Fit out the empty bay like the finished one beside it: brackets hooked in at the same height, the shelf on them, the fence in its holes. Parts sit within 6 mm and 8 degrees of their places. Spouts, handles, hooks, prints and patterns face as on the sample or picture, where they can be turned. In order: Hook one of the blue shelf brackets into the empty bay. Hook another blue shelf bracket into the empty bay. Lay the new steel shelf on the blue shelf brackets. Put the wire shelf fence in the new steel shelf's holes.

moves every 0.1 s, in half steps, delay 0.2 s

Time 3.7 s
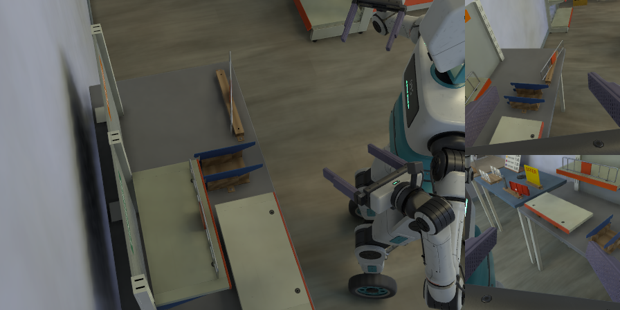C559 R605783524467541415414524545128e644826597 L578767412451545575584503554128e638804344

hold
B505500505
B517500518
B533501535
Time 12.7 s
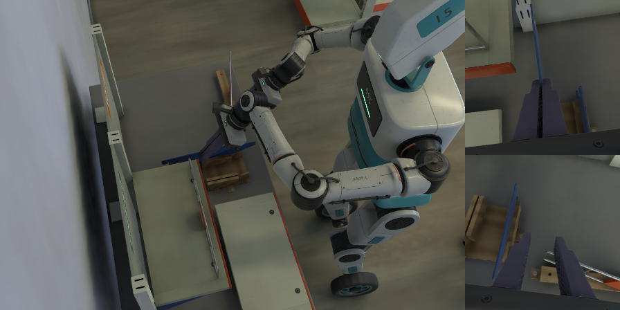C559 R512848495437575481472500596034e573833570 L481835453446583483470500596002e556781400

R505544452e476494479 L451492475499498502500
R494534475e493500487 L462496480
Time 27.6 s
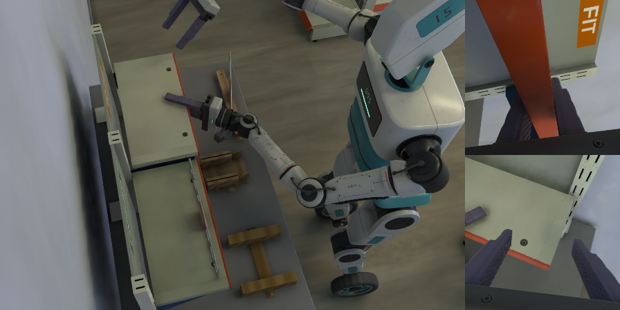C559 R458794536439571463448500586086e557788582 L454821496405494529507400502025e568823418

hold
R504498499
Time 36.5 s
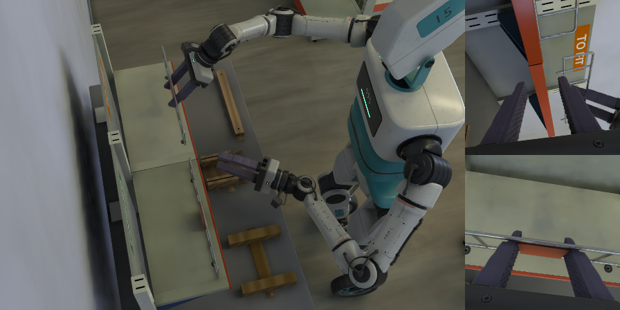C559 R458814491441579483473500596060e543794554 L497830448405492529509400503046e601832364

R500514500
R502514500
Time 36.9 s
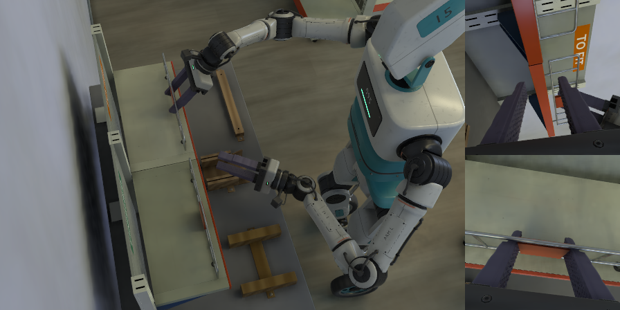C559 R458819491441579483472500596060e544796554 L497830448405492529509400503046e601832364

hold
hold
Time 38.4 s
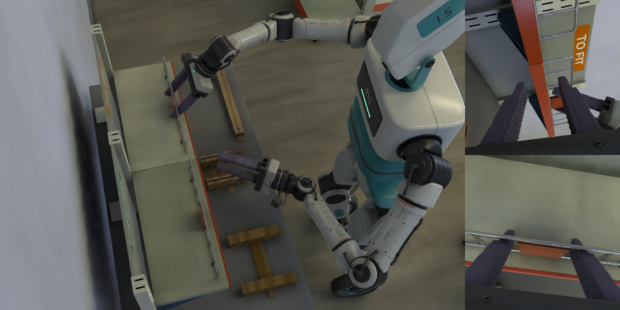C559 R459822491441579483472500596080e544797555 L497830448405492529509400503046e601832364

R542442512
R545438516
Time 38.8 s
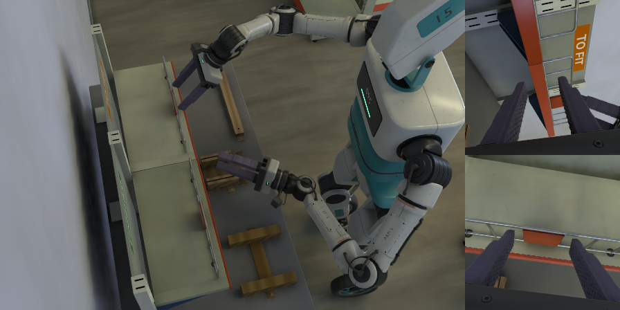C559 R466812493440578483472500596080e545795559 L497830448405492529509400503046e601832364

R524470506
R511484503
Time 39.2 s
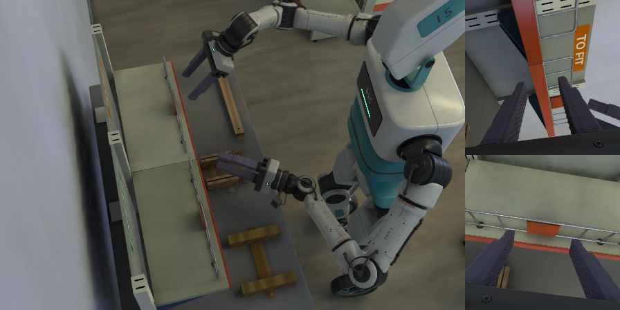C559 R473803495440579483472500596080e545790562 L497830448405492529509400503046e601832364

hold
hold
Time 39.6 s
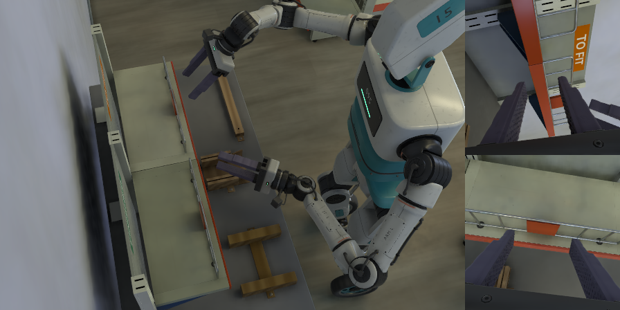C559 R473803495440578483472500596080e545790562 L497830448405492529509400503046e601832364

hold
hold
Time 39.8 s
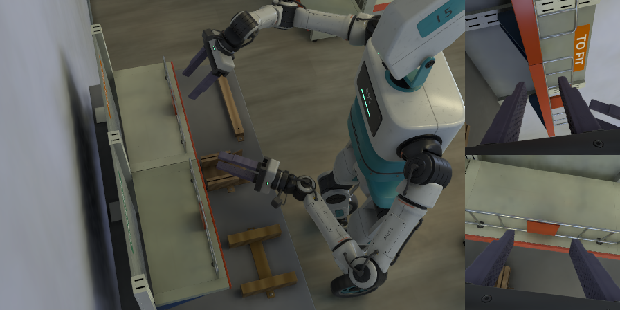C559 R473803495440578483472500596080e545790562 L497830448405492529509400503046e601832364

hold
hold
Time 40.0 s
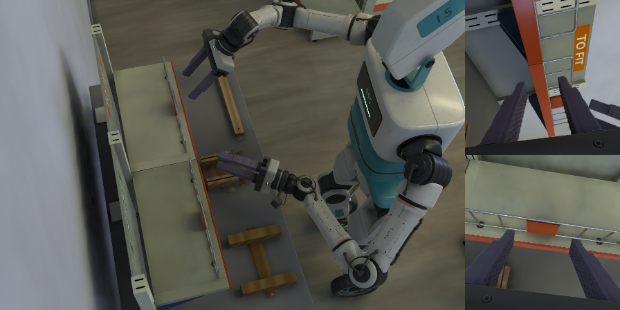C559 R473803495440579483472500596080e545790562 L497830448405492529509400503046e601832364

hold
hold
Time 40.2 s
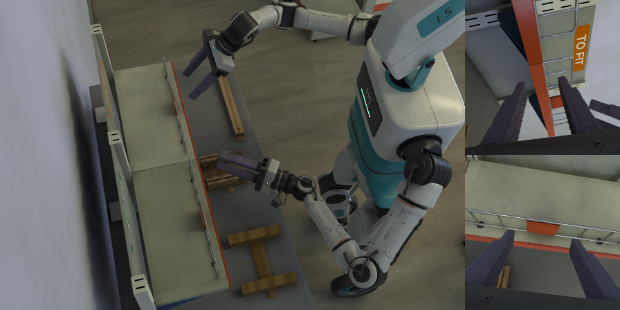C559 R473803495440579483472500596080e545790562 L497830448405492529509400503046e601832364

hold
hold
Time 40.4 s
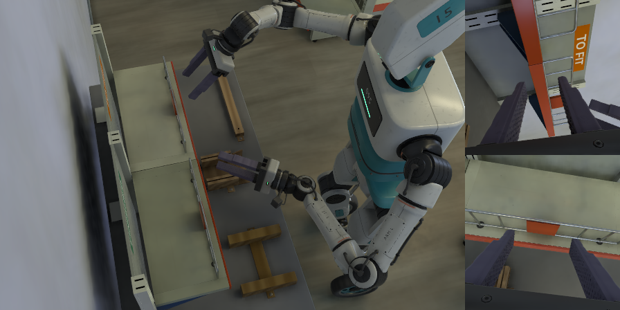C559 R473803495440579483472500596080e545790562 L497830448405492529509400503046e601832364

hold
hold
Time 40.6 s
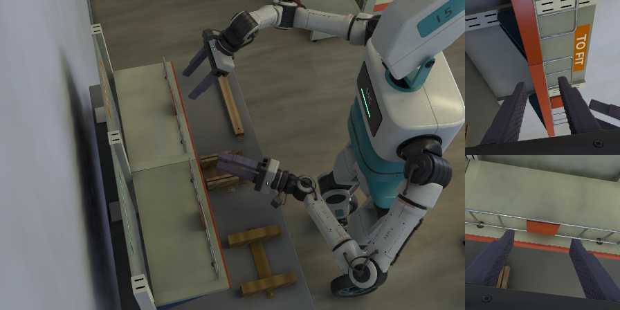C559 R473803495440579483472500596080e545790562 L497830448405492529509400503046e601832364

hold
hold
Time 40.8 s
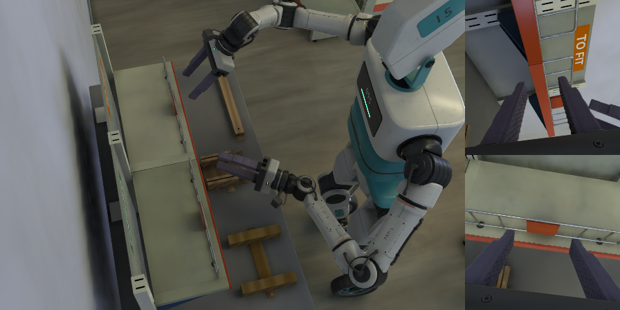C559 R473803495440579483472500596080e545790562 L497830448405492529509400503046e601832364

done
